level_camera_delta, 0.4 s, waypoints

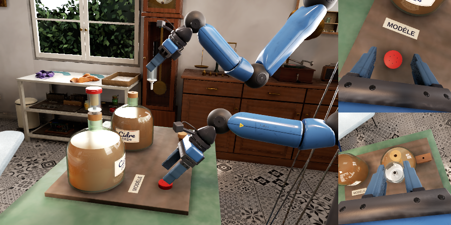R -57 135 971, -65 75 13, 20 0 98, 36. L 19 416 689, -64 76 -4, -6 0 100, 71. Base. Camera 483, 2 31 95, 100 -5 0

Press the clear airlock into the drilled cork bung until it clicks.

R470501506500500500490 L500500500 B500500500
